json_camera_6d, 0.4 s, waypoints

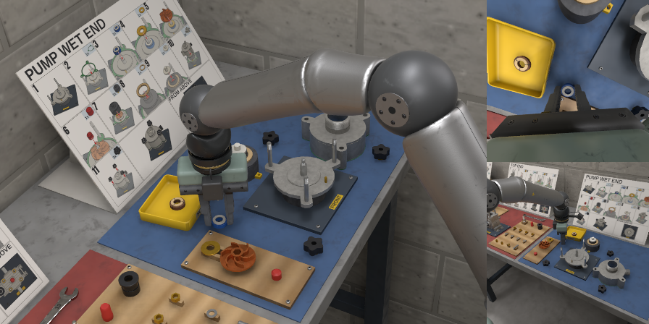R -42 94 1212, 7 78 63, 100 -6 -4, 26. Camera 1714, -8 -78 -62
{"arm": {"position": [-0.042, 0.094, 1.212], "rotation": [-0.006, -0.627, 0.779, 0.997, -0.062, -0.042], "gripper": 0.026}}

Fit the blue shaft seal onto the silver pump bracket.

{"arm": {"position": [-0.017, 0.031, 1.180], "rotation": [-0.358, -0.562, 0.745, 0.931, -0.280, 0.236], "gripper": 0.000}}
